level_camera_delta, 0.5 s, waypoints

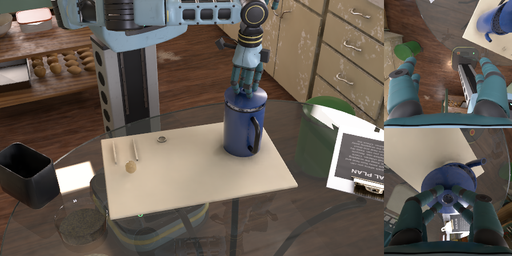R 140 637 1015, 0 100 0, 45 0 89, 13, tips 19 -15 130, 19 15 131, -19 18 131, -19 -19 131. L 271 481 1249, 0 100 0, -82 0 -57, 112, tips 19 66 131, 19 -66 131, -19 -66 131, -19 66 131. Camera 1614, 0 60 80, 100 0 0

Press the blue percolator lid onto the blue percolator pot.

R503513516500500500487t499508497i500485494m500483493r500518494 L500500500500500500500
